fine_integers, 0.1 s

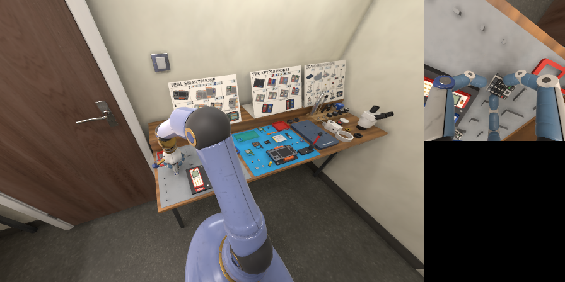R 496 160 29, 0 -1 -100, 100 1 0, 34, tips 0 -23 131, 23 12 132, -23 12 132. Base. Camera 18 124 648, 69 -23 -69, -32 -95 0
49614,15999,2871,22003,22314,-52,3358,0,-2266,13068,2293,1176,13194,-2304,1192,13176,0,0,0

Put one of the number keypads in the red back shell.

49441,15807,3444,22031,22342,-86,1859,0,-2362,13117,1847,1102,13025,-1864,1123,13016,0,3,0
